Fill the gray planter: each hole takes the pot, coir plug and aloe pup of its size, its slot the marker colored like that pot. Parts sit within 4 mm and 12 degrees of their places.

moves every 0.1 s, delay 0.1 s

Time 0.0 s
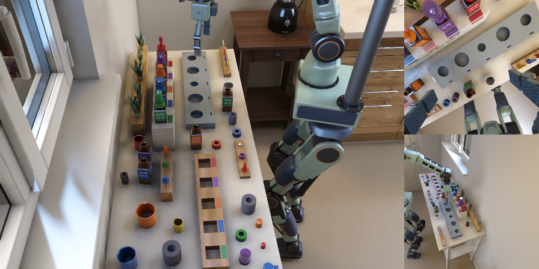C544 R506700576500600499522501598138e585598557

hold
B500502500
B499506500
B499511500
B498516500
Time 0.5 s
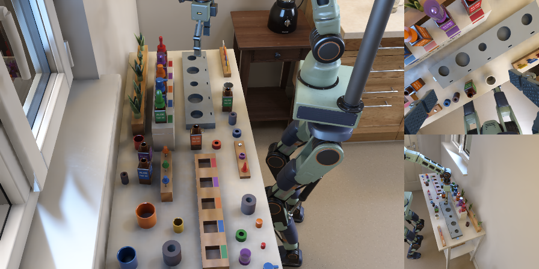C544 R506700575500600499522501598138e585598556

B497522500
B497526500
B497530500
B496532500
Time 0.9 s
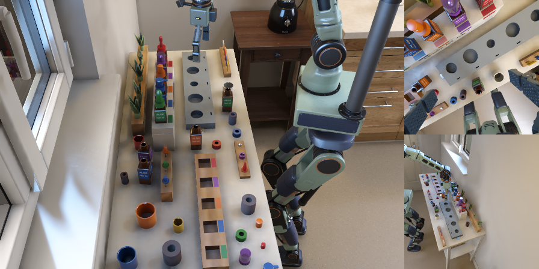C544 R505700565499600499522501598138e584598547

B495535500
B495536500
B496536500
B496535500
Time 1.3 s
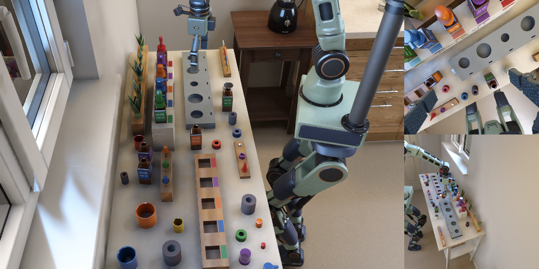C544 R503700549500600499522501598138e582598532

B496534500
B496532500
B497529500
B497524500
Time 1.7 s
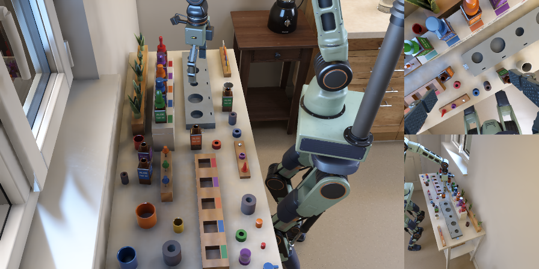C544 R502700535500600500522501598138e581598517

B497520500
B498515500
B499510500
B500505500
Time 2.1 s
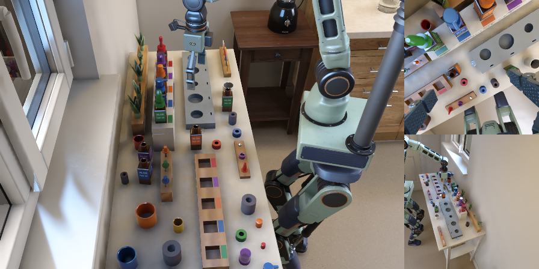C544 R501700527500600500522500598138e580598508

hold
hold
R496504488500500501500
R491508474500499502460
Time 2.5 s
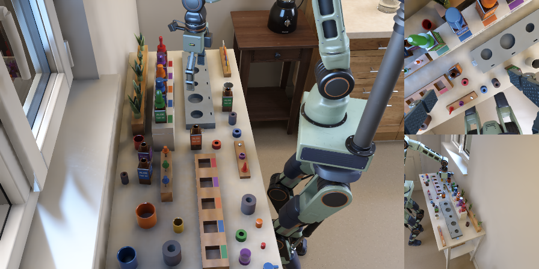C544 R500700526499600500522501598138e580598507

R486512462501499502460
R484515455501499503460
R483516451501498504460
R483516450500498504460
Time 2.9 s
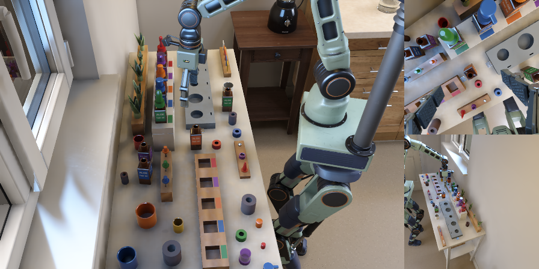C544 R494706509496600501520500598109e577599503

R483516451500498504500
R483516452500498504500
R483516451500499504500
R482516451500499503500
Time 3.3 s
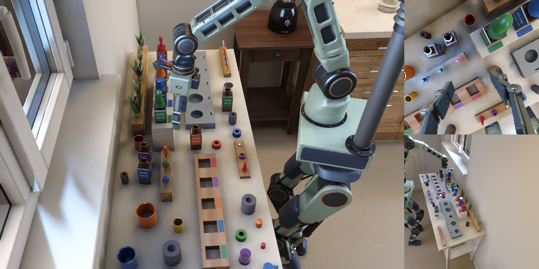C544 R487713487491600501518500598076e571601497

R482516451500498503500
R482516451500498504500
R483515453500498504500
R483516452500498504500
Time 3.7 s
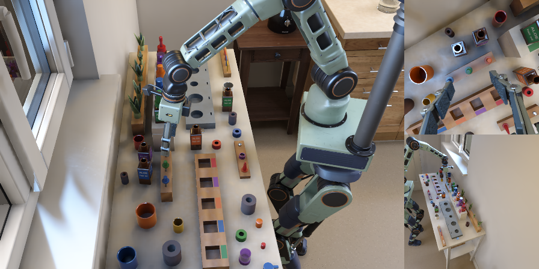C544 R480720466486599502516500599076e562606489

R483517453500499504500
R484517453500499504500
R484518453500498505500
R484521455500498505500
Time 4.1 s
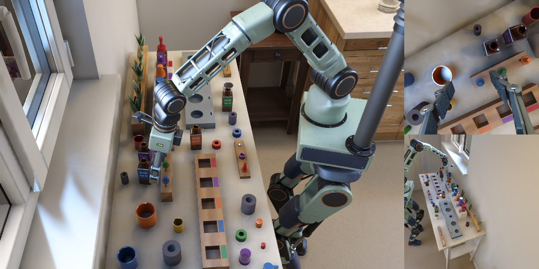C544 R472727445481598503514500599076e555615477

R484525458500498504500
R486528464500498504500
R491527475
R496521487500499503500
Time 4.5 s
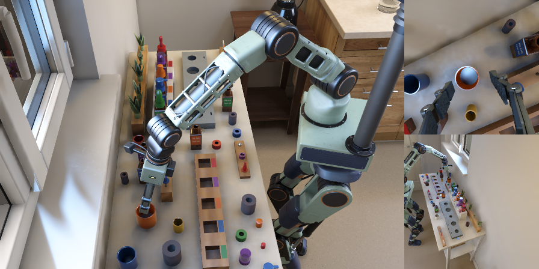C544 R466738428476597503511500599076e549626465

R499511497
R500504500
R500500501499500500500
hold
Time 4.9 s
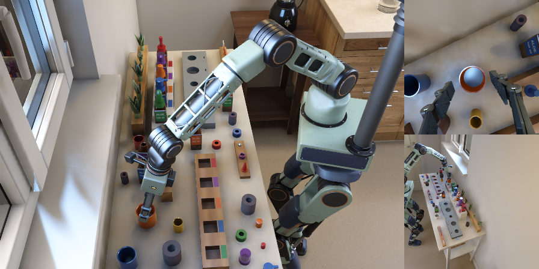C544 R465742426474596503510500599076e548629462

R500501501
R499508501
R498516501
R498518501
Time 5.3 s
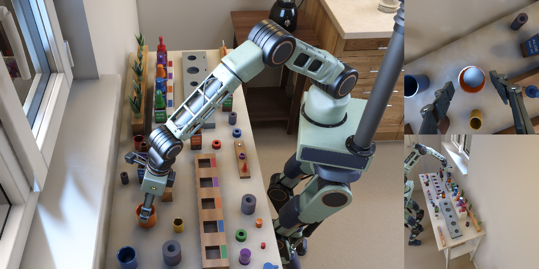C544 R465745426474597502510501599076e547630462

R499515501
R501508501
R500503500
hold
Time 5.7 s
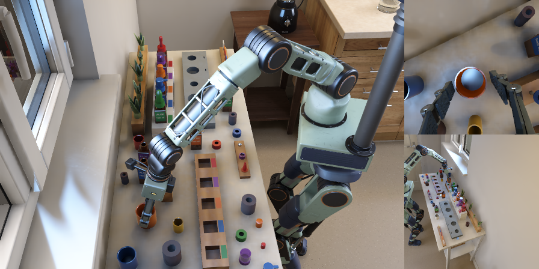C544 R465750426474597502510501599076e545633461

R500500500500500500480
hold
hold
hold
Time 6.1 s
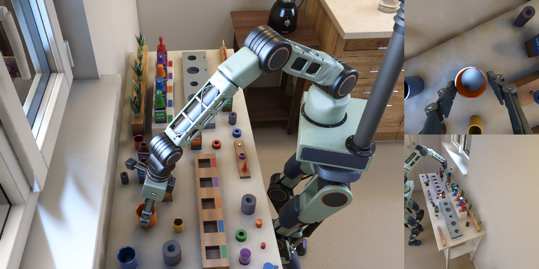C544 R465750426474597502510501599060e545633461

hold
hold
R500486503500500500496
R499472509
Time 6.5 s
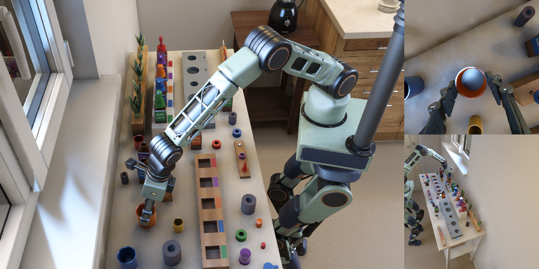C544 R465750427474597502510501599059e545633461

R499462520
R499460530
R499461538
R501464543
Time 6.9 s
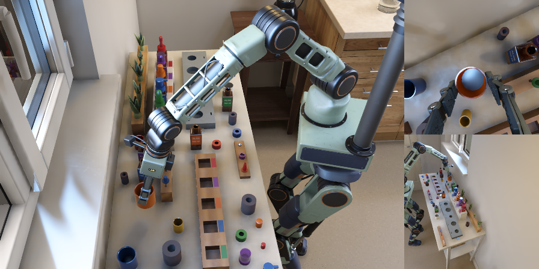C544 R464733437473596502510501599059e549624468

R506471545
R511475546
R516480548
R520485549
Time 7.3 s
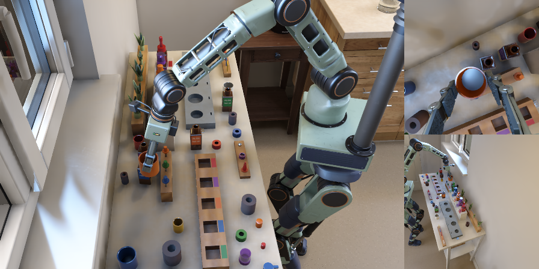C544 R468721456473596501510501599059e556612481

R523490550
R524492550
R524493550
R524494550
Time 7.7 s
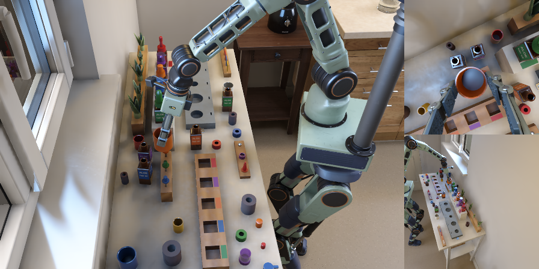C544 R478717478473596502510501599059e567603492

R523496549
R522498551
R519500551
R517503553
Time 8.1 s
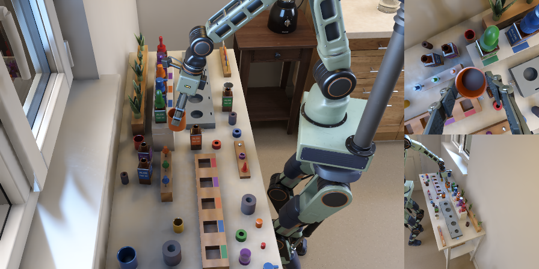C544 R487715500473596502510501599059e577599500

R514507553
R512510554
R511512553
R510514554
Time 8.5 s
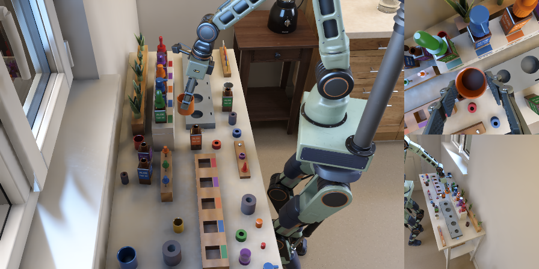C544 R493719523474596502510501599059e579598507

R509514553
R509515552
R509517553
R508519551501501500500
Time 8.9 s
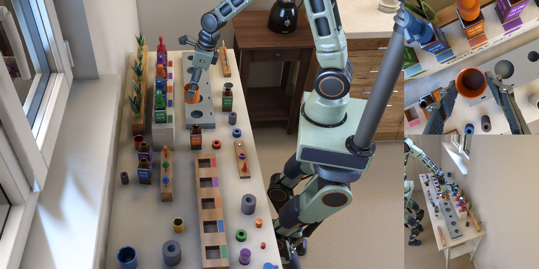C544 R497725546474596502510501599059e575600516

R508524548
R507527541
R505527529
R502522514
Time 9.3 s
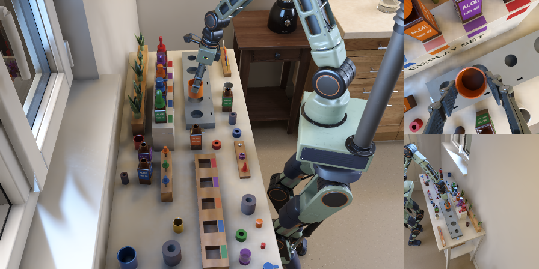C544 R500736566474596502511501599059e569605528

R501513504501500500500
hold
hold
R500499500
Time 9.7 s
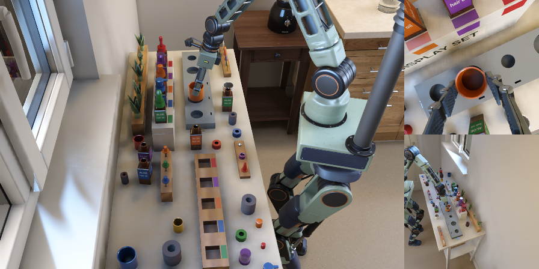C544 R500741568474596503511500599059e566609533

hold
R498501501
R497503500
R497505500
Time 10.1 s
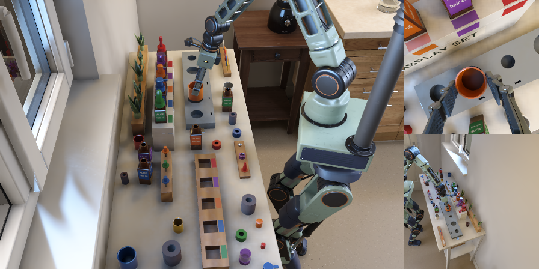C544 R500741568474596503511500599059e566609533

R499505500
R500505500
R501505500
R500505500
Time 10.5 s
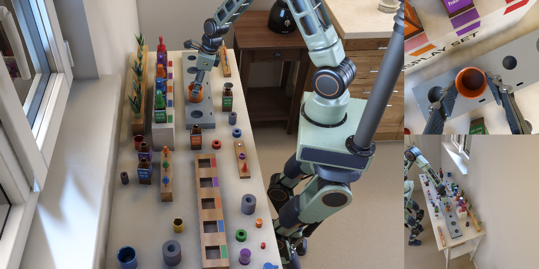C544 R499744568474596503511500599059e565610534

R500505500
R500505500
R500506499
R500506499
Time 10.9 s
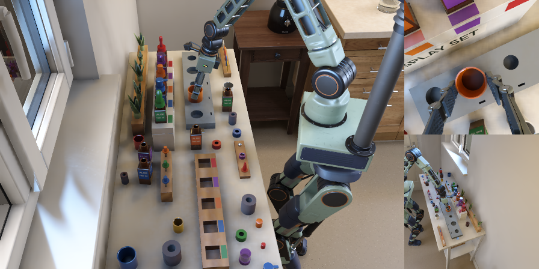C544 R499746569474596503511500599059e564611535

R500506500
R500504500500500499510
R500502500
R500500500
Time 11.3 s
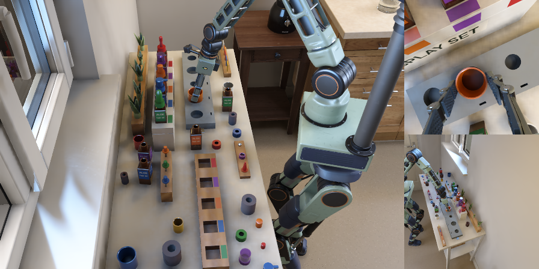C544 R499748568475597503511500599066e562612536

hold
hold
hold
R500487500
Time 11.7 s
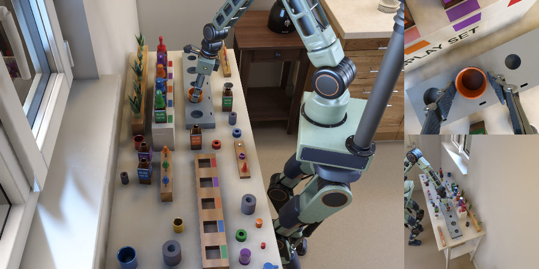C544 R499748568475597503511500599069e562612536

R500473498
R499468488500500499500
R497471475500500498479
R495478461499500497500
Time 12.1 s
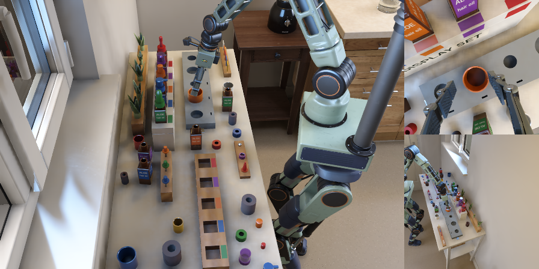C544 R499737565475597503511500599069e566608530

R495484451499500497500
R494491447500500497500
R495495446500500497500
R494496445499500497500
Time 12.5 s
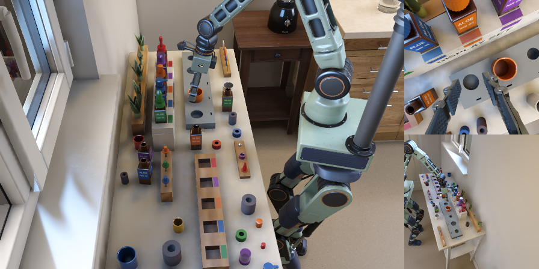C544 R497731544479598502511500599048e569603518

R494497446499500497500
R494498446
R494499444499499498500
R495500445499500497500
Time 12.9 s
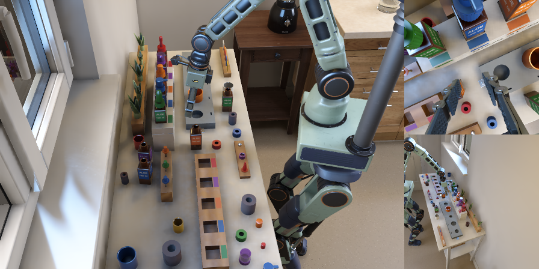C544 R495730520483598502511500599048e569602507

R495501445
R496502446499500498500
R496502446499499498500
R496503446499499497500
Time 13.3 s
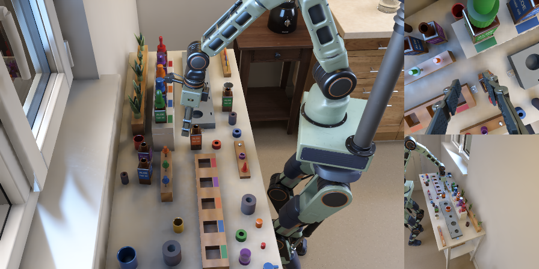C544 R493730496487599501511500599048e567603498

R496503446e492507475
R497503446500500498500e492508474
R497503446500500498500e491510477
R496504446499500498500e490512478
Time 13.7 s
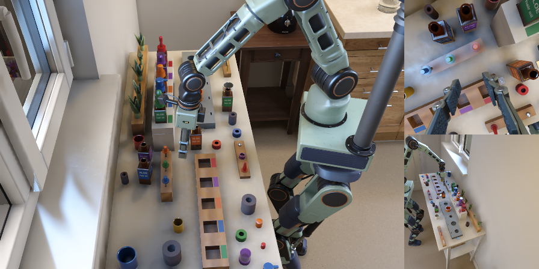C544 R491732472490600501510500599048e564606488

R496505445499500497500
R497505445
R497506445499500498500
R497506447499500498500
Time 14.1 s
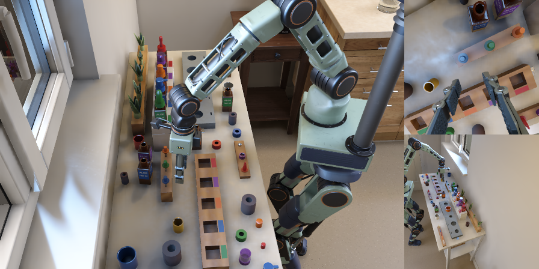C544 R490734448494600501511500599048e559612477

R496509447499500498500
R497514448499500498500
R497518454499500498500
R498520468499500498500
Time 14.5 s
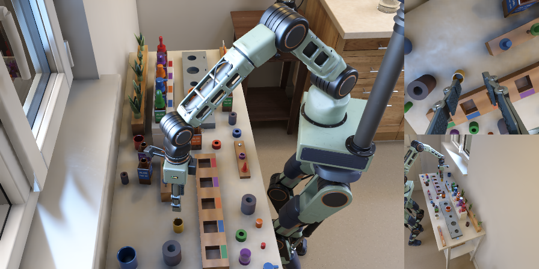C544 R489738426498600501511500599048e554621466

R499520483
R499512494
R500504499499499500500
R500499500
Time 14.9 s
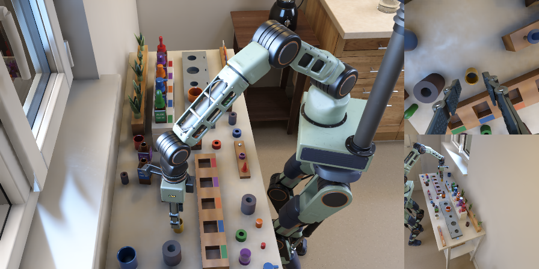C544 R488745419500600500511500599048e550629460

hold
R500501500
R500509501
R500516501
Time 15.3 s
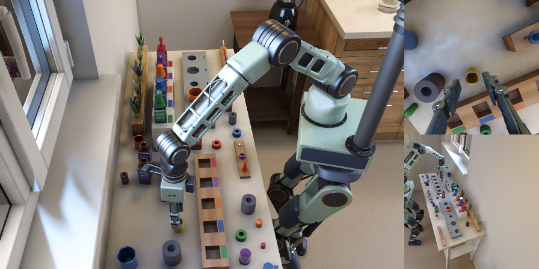C544 R488745419500600500510500599048e550629460

R500518500
R501515500
R500509500
hold
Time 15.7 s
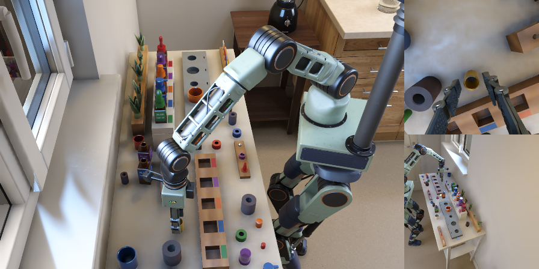C544 R488752419500600500510500599048e548632459

R500500500
R500499501500500500480
hold
R500500500
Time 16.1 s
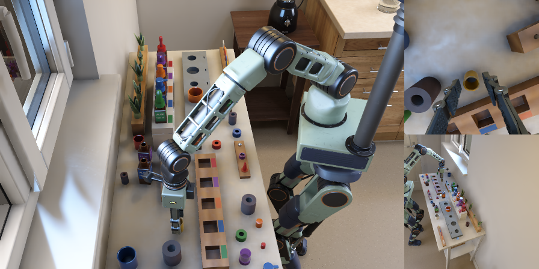C544 R488753419500600500510500599047e548632459

hold
hold
hold
R500488505500500500496
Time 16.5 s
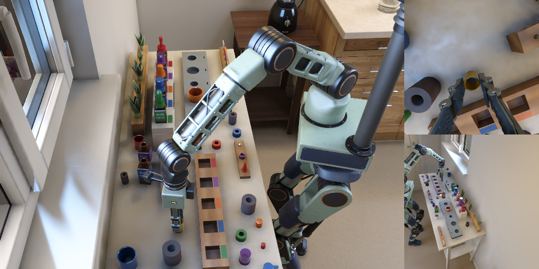C544 R488752419500600500510500599031e548632459

R500476512
R500470527
R502473540
R502477548
